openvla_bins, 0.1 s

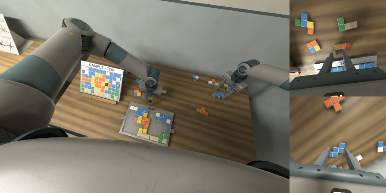R 527 -24 843, 0 47 88, -50 -77 41, 63. L 34 22 816, 0 47 88, 96 26 -13, 38. Base. Head 9 62. Camera 770, 0 -47 -88

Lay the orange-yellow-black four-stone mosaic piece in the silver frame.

128 128 128 128 128 129 125 128 130 131 128 128 128 76 128 128 128 128 128
